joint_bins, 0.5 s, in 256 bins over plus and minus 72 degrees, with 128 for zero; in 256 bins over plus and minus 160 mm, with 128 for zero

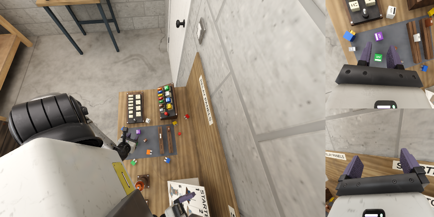R joints -59 -1 -19 135 12 39 138, 196 -156 393, 92 -11 38, -19 -97 17, 94. L joints -22 43 -66 121 -42 -91 -63, 108 246 112, 51 40 -76, 61 -79 -1, 39. Torso joints 585. Base. Head 56 69. Camera 191 46 905, 20 30 -93, 83 -56 0

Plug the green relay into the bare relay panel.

128 128 128 128 128 128 128 255 130 122 127 112 127 137 134 106 128 128 128 128 128 128
